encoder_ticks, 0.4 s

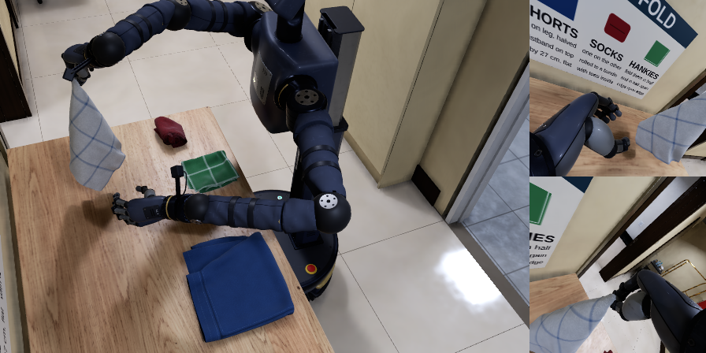R joints 116 -17 -97 36 65 -116 90, 625 6 1193, 7 -25 -97, 57 -78 24, 0, tips 17 44 123, 23 52 126, 8 49 126, -13 47 122, -27 48 109. L joints 83 82 -97 112 104 -7 54, 558 262 1011, 26 -87 -41, -96 -28 -1, 42, tips 15 -19 124, 21 -75 125, 4 -75 125, -12 -76 122, -28 -78 109. Torso joints 655. Base. Camera 552 1165 2046, -25 -62 -74, -95 31 6
3368,1853,942,2462,2783,733,3068,0,17,44,123,23,52,126,8,49,126,-13,47,122,-27,48,109,2998,2977,942,3325,3229,1966,2661,42,15,-19,124,21,-75,125,4,-75,125,-12,-76,122,-28,-78,109,655,0,0,2048

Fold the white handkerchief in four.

3368,1853,942,2461,2782,733,3068,0,20,73,108,19,32,117,5,38,120,-13,47,122,-27,48,109,2998,2977,942,3325,3229,1966,2661,41,15,-18,124,21,-75,125,4,-75,125,-12,-76,122,-28,-78,109,655,0,0,2048
